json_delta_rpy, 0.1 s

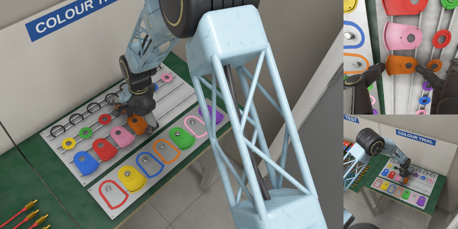R 730 -146 22, 2 0 -100, 99 13 2, 78, tips 0 -52 175, 30 123 159, 0 49 177, -30 123 159. Camera 186 172 951, 44 -38 -81, -58 -81 6

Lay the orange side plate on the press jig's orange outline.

{"arm": {"position": {"x": 0.3, "y": 0.2, "z": 0.9}, "grip": 0.41, "thumb": {"thumb_x": 0.0, "thumb_y": 3.1, "thumb_z": -0.3}, "index": {"index_x": 0.0, "index_y": -1.7, "index_z": 1.2}, "middle": {"middle_x": 0.0, "middle_y": -2.3, "middle_z": -1.1}, "ring": {"ring_x": 0.0, "ring_y": -2.4, "ring_z": 1.9}}}
